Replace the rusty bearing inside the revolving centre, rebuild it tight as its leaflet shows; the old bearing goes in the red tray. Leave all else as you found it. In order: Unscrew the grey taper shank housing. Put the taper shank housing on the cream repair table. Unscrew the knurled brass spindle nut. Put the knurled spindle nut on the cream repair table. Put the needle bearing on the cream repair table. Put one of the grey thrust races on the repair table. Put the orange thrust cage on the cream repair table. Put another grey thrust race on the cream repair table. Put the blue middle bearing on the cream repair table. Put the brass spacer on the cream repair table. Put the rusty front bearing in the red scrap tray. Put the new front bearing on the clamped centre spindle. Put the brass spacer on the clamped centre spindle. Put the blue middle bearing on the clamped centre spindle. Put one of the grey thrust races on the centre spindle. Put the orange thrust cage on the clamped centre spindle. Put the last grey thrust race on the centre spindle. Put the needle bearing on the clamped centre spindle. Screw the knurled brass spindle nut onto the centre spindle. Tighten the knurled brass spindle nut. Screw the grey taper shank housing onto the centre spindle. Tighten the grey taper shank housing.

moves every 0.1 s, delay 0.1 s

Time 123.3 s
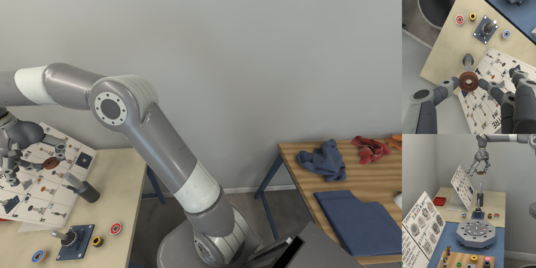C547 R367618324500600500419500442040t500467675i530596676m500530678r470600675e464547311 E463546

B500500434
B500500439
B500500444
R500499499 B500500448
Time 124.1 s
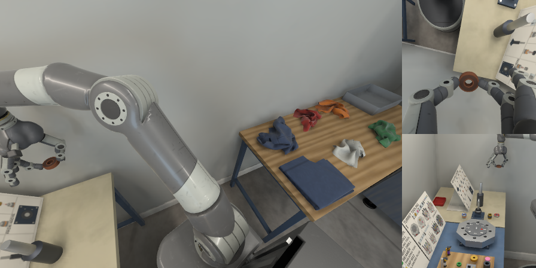C547 R367618324500600500419500442040t500467675i530596676m500530678r470600675e465547313 E463546

R500500499 B500500477
B500500484
R500499498 B500500490
hold
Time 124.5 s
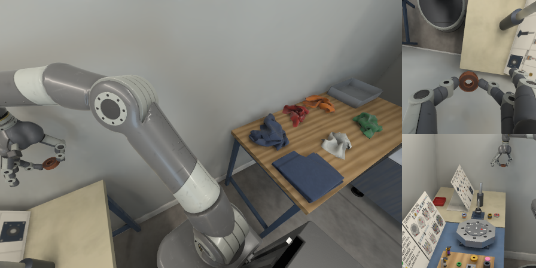C547 R367618324500600500419500442040t500467675i530596676m500530678r470600675e465547313 E463546

B504500505
R500500500 B511500516
B519500529
R498501500 B526501540
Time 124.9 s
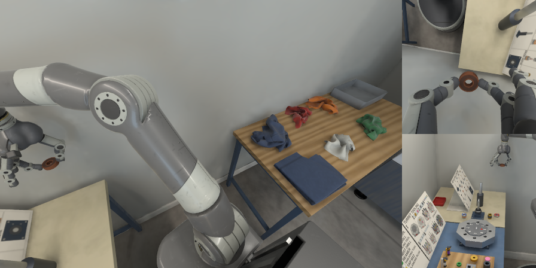C547 R367618324500600500419500442040t500467675i530596676m500530678r470600675e466547313 E463546

B532501550
B538502557
R500500500 B543502564
B547503570
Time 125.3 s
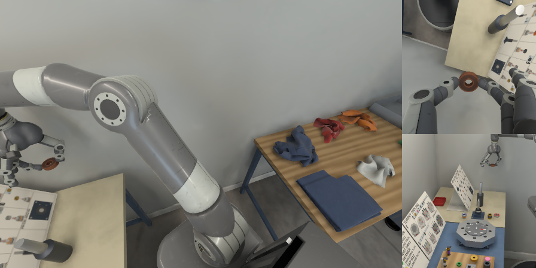C547 R367618323500600500419500442040t500467675i530596676m500530678r470600675e468547312 E463546

B549503574
B551504576
R500499500 B551504577
B551504575
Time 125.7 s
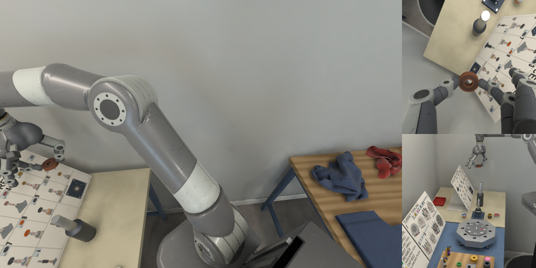C547 R367618323500600500419500442040t500467675i530596676m500530678r470600675e465547312 E463546

B549504571
B546503568
B541503561
B537502554
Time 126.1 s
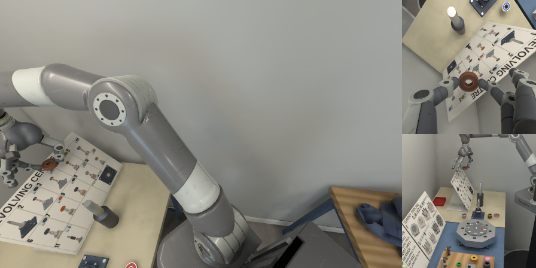C547 R367618323500600500419500442040t500467675i530596676m500530678r470600675e465547312 E463546

B531502545
R501499501 B524502535
B516501524
R502499500 B509501512
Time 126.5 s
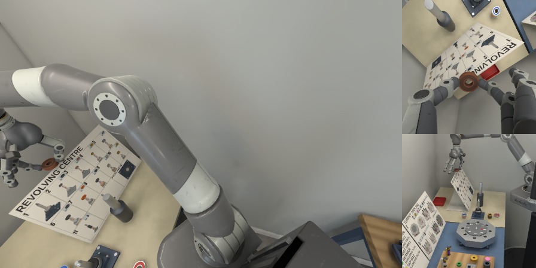C547 R367618323500600500419500442040t500467675i530596676m500530678r470600675e466547312 E463546

R502499502
hold
hold
hold
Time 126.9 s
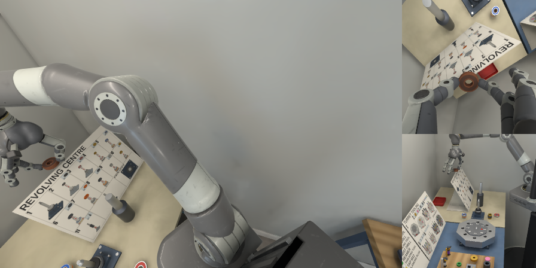C547 R367618324500600500419500442040t500467675i530596676m500530678r470600675e465547313 E463546

hold
hold
E501500
E512501
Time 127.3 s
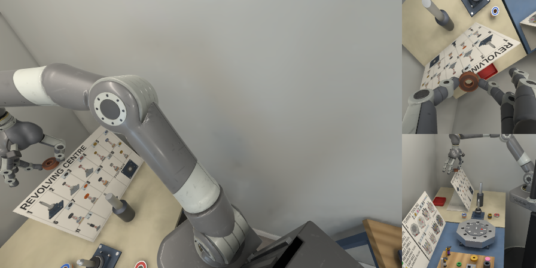C547 R367618324500600500419500442040t500467675i530596676m500530678r470600675e465547313 E463546

E535502
E566504
E597506
E624508
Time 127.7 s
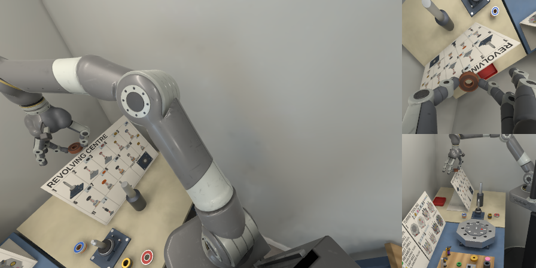C548 R393617353500600500407500462040t500467675i530596676m500530678r470600675e486546320 E476547

E643510
E654511
R501499500 E655511
E647510
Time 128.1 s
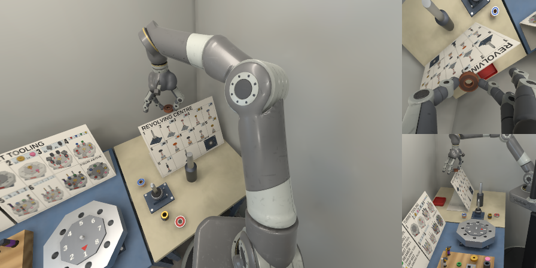C550 R491616395500600500403500526040t500467675i530596676m500530678r470600675e545545312 E513550

E631509
R500500500 E606507
E575505
hold
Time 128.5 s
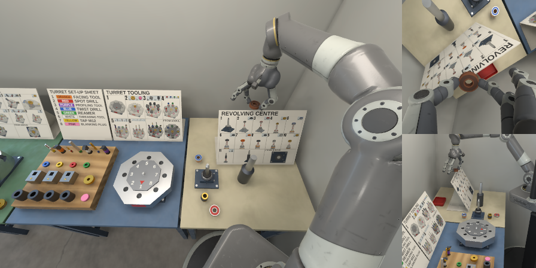C552 R568616384500600500425500567040t500467675i530596676m500530678r470600675e579545285 E540552

hold
hold
hold
hold
hold
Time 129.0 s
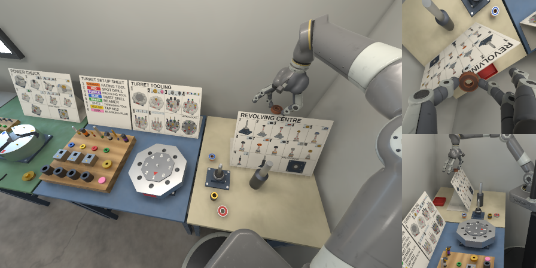C552 R584616376500600500432500574040t500467675i530596676m500530678r470600675e584544278 E546552

hold
R500495504
R499491511
R497494526500499500500
R494501538500498500500
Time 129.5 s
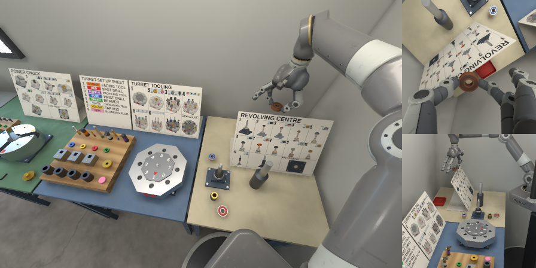C552 R583613380500600500432500574040t500467675i530596676m500530678r470600675e584546280 E546552

R494508541500497500500
R495511537
R496516533500498499500
R496529530501498499500
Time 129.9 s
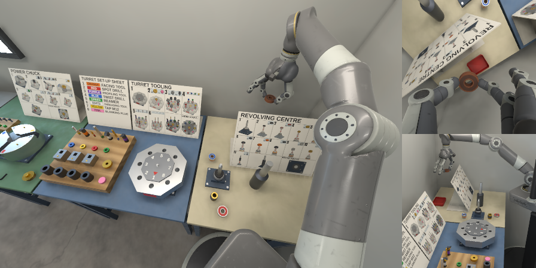C552 R581617397499600500430500571040t500467675i530596676m500530678r470600675e578562298 E546552

R496541527501498499500
R498546520
R499549515501499500500
R500550511
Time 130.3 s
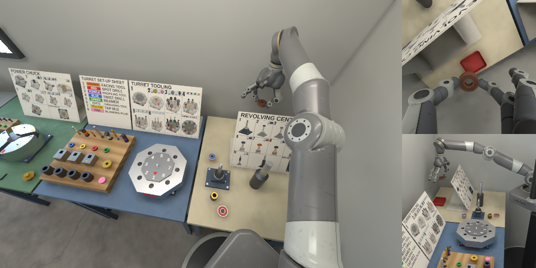C552 R579635407500600499428501570040t500467675i530596676m500530678r470600675e572579309 E546552

R501550507
R500550505
R500550504e512514502
R501548503e512516502
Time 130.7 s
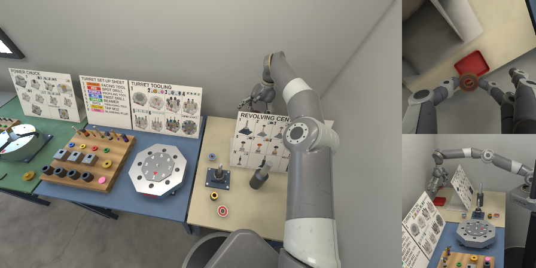C552 R578661410500600499428501569040t500467675i530596676m500530678r470600675e576588312 E546552

R501542502e509514502
R500530500
R500517500
hold
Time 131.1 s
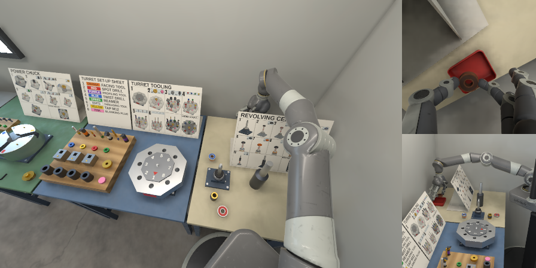C552 R578675411500600500428500569040t500467675i530596676m500530678r470600675e578592313 E546552

R500500500
hold
hold
R498503501500498500500
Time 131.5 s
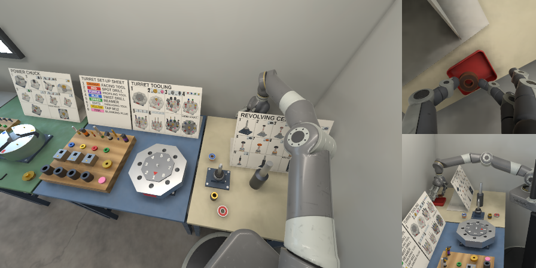C552 R578675411500600500428500569040t500467675i530596676m500530678r470600675e579593313 E546552

R497508502500495500500
R496514502500494500500
R496518502500495500500
R497521501
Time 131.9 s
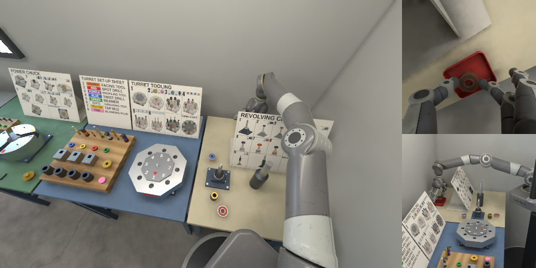C552 R577681412500600500423500564040t500467675i530596676m500530678r470600675e577597314 E546552

R499520501500499500500
R500516500
R500509500
R500504500
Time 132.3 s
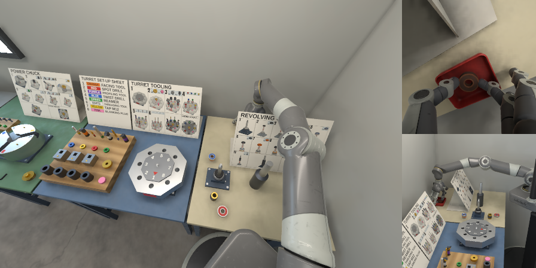C552 R576688412500600500422500563040t500467675i530596676m500530678r470600675e577600315 E546552

hold
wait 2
Rt500510498i500499500m500483495
R501498499t500504499i500499500m500494498
Rt500499500i500501500m500501500
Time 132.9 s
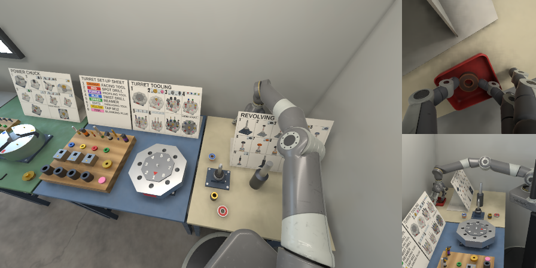C552 R577689412500600500422500563041t500466676i530595676m500530678r470600675e577601315 E546552

R500496500t500498500i500501500m500502500
R499491500t500497500m500503500
R500482500t500497500
R500470499i500511494m500504500r500509494
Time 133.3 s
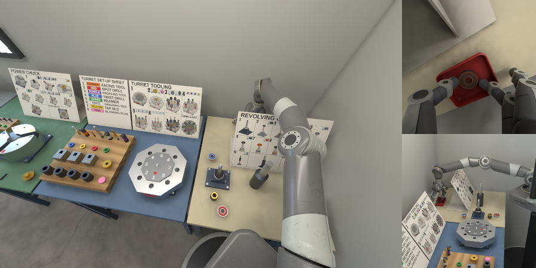C552 R577686412500600500422500563046t500464676i530596676m500533678r470600675e577600315 E546552

R500459499i500516491r500514491
R500452499i500516490r500515490
R500449498t500499500i500514490r500516489
R499448497i500513490r500512491
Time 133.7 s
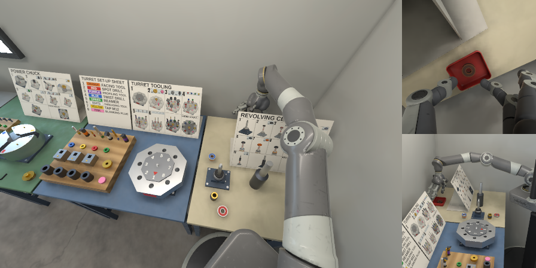C552 R577667412500600500422500563050t500462676i530611667m500536678r470613666e576592313 E546552

R499448495i500511492r500508493
R498449493
R497449491i500503497r500502498
R497450488i500501499r500503497
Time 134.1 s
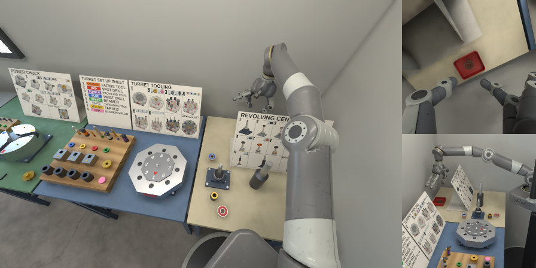C552 R576644410500600501422500563051t500462676i530623658m500536678r470620661e573583311 E546552

R496450485i500503498r500503497e499478490
R495453480499497500500r500505496
R494457475499493500500i500502498r500503497
R491464468499490500500
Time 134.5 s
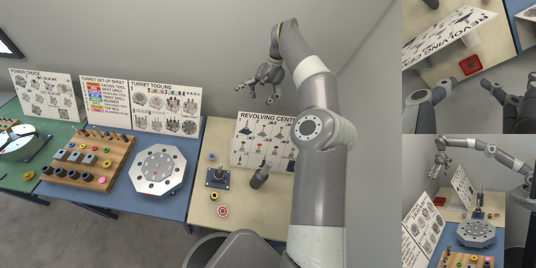C552 R574621401500600500419500559051t500462676i530625657m500536678r470621661e573568303 E546552

R490471463500488500500r500505496
R490483460500488500500r500503497
R489494458499488500500
R487503456499488501500r500505496
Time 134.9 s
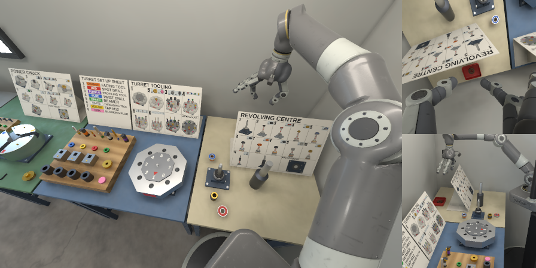C552 R570613386501600501411500545051t500462676i530625657m500536678r470620661e577552290 E546552

R486509453499488501500r500505496
R487515452499487500500e505474459
R487521455499486500500r500503497
R489529460499488501500
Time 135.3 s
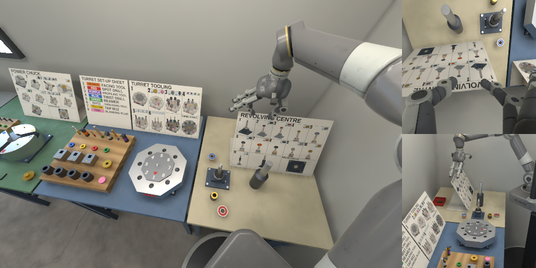C552 R564618366501600501404501526051t500462676i530625657m500536678r470623658e580538271 E546552

R490535465499492501500
R493540472499495501500
R495544481
R497539489500500500500
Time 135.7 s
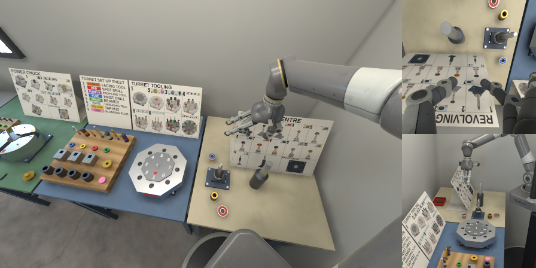C552 R561634352500600500401500515051t500462676i530625657m500536678r470624657e580533260 E546552

R499528495
R499515498
hold
hold
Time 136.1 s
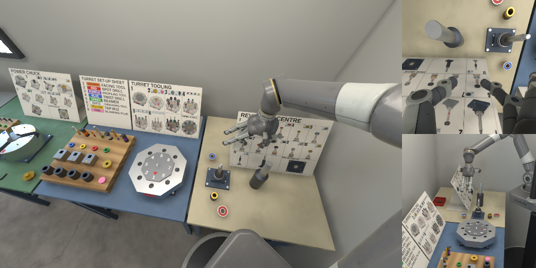C552 R560645349500600500401500516051t500462676i530625657m500536678r470624657e581534262 E546552

hold
hold
R500500501 B496500499
B485500499
B471500503
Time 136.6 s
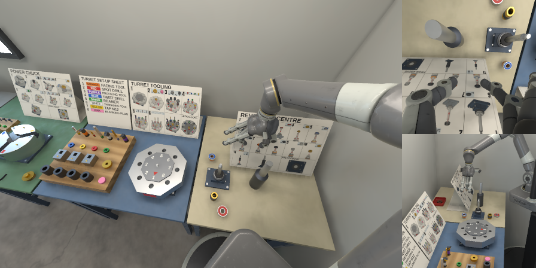C552 R560645349500600500401500516051t500462676i530625657m500536678r470624657e581534262 E546552

B457499510
B448498512
B444498510
B444498508
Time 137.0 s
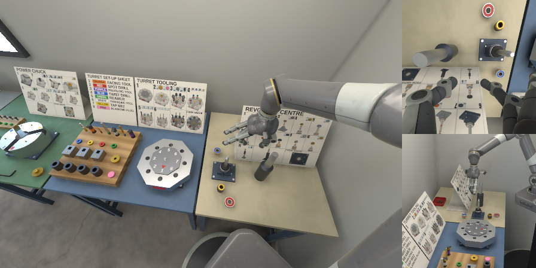C552 R560645349500600500401500516051t500462676i530625657m500536678r470624657e580534260 E546552

B449498506
B459498505
B472498503
R502501501 B487498502
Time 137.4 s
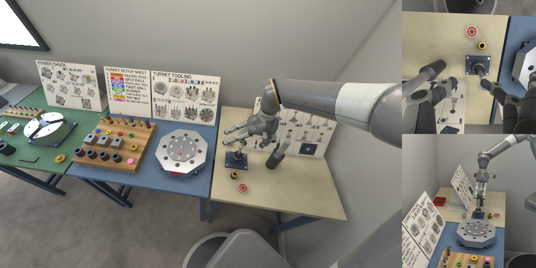C552 R560645350501600500401500516051t500462676i530625657m500536678r470624657e581534262 E546552

hold
hold
hold
hold
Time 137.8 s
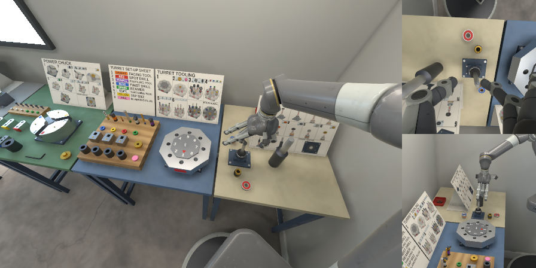C552 R560645349500600500401500516051t500462676i530625657m500536678r470624657e581534262 E546552

hold
hold
hold
hold
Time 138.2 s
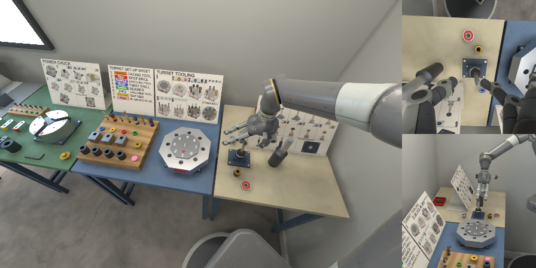C552 R560645349500600500401500516051t500462676i530625657m500536678r470624657e581534262 E546552

R500498497t500497500m500503500 B500500500
R499499492t500495500m500504500
R498511483
R497525475
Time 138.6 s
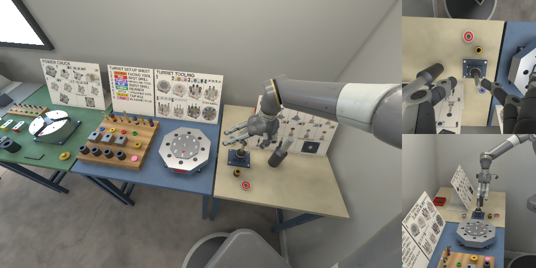C552 R560645348500600500401500516055t500460676i530625657m500538678r470624657e581533261 E546552

R496536471
R496541468
R496543466
R496543467
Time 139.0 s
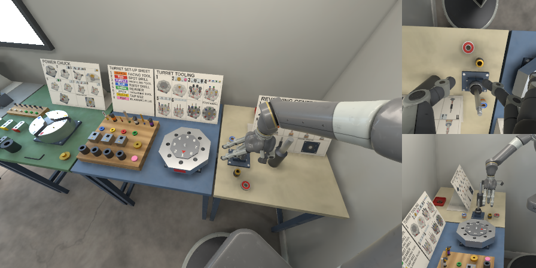C552 R559659336500600500401500516059t500457675i530625657m500540678r470624657e581532258 E546552

R496542469
R496540472
R498532481
R499522490
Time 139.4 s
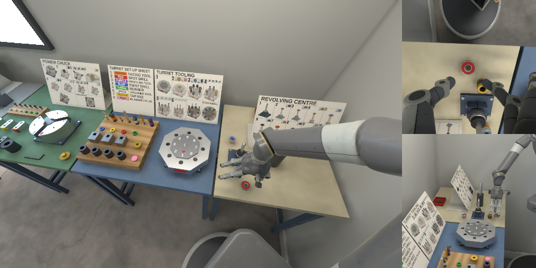C552 R557678322500600500401500516059t500457675i530625657m500540678r470624657e582534262 E546552

R500511497
R500503499
hold
hold
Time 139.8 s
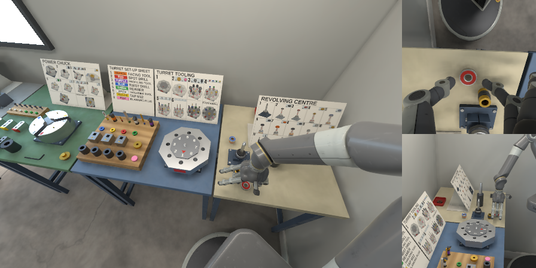C552 R557684319500600500401500516059t500457675i530625657m500540678r470624657e582536265 E546552

R501505500t500504500m500497500
R501510500t500503500i500499501m500495500r500499501
R501512500i500499500m500497500r500501500
R501511501t500504500i500498501m500494499r500499501
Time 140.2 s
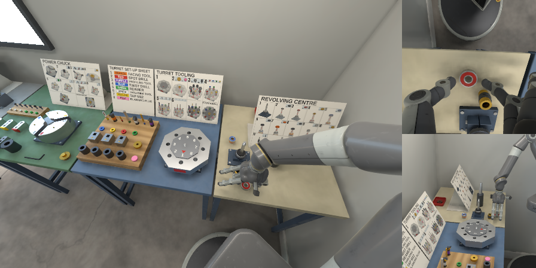C552 R557687319500600500401500516054t500459676i530625657m500537678r470624657e583538268 E546552

R500507500t500501500i500501499m500501500r500500499
hold
Rr500504497
hold
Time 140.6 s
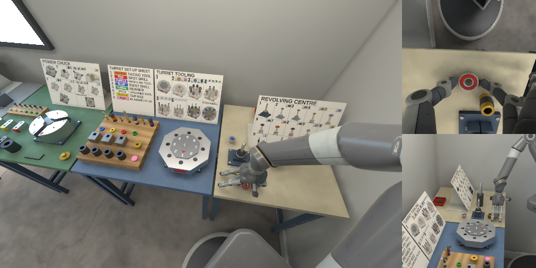C552 R557690319500600500401500516052t500461676i530625656m500536678r470621660e583539270 E546552

R500500500t500504500m500496500r500504497
R500502500
R500503500t500505500m500496500
Rt500504500m500496500
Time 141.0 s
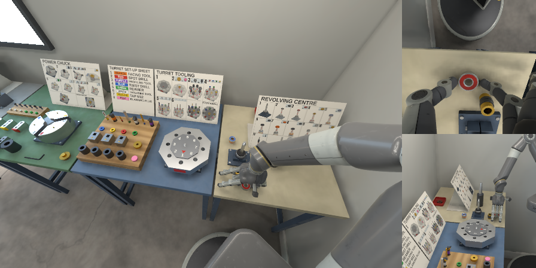C552 R557690319500600500401500516048t500463676i530625656m500534678r470626656e583539270 E546552

Rt500499500m500496500
Rm500500501
Rt500505499i500497502m500493499r500499500
Rt500512498i500493506m500485496r500496503
Rt500516496i500493506m500478493r500493506
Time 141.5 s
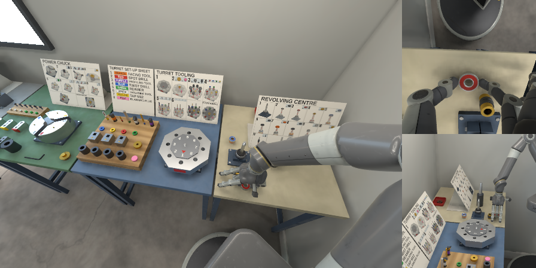C552 R557690320500600500401500516043t500465676i530623658m500531678r470621660e583539270 E546552

Ri500492506r500493505
Rt500515496i500492506m500478493r500494504
Ri500492506r500495504
R500500500i500492505r500492505
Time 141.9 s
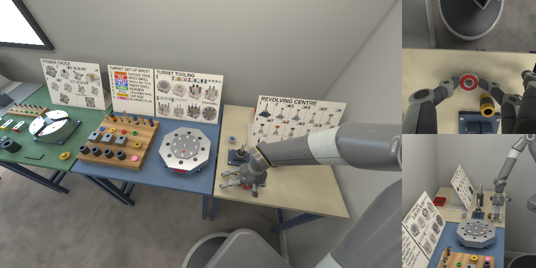C552 R557690319500600500401500516041t500466675i530614665m500530677r470611668e583539270 E546552

Ri500492505r500492505
R500499500i500492505r500495503
Ri500492505r500496502
R500498500i500492504r500496502
